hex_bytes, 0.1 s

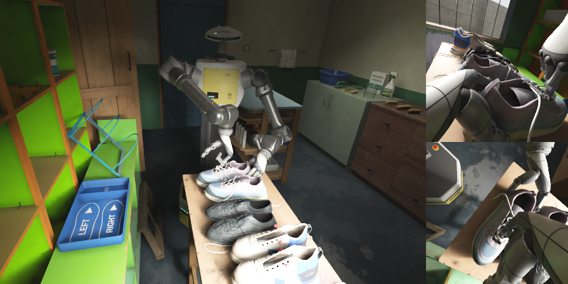R 20 552 959, -65 74 -14, 74 67 6, 56, tips 10 0 134, 17 97 136, 7 47 80, -11 43 71. L 162 633 972, -77 63 -10, -11 2 99, 66, tips 11 -7 134, 28 -89 135, 9 -90 135, -10 -93 131. Base. Camera 869, 2 43 90, 100 -5 0

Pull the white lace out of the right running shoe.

8028118287257F87F59EB80080080080080080080080080080080080080080080080080080081E800800800800800800800800800800800800800800800
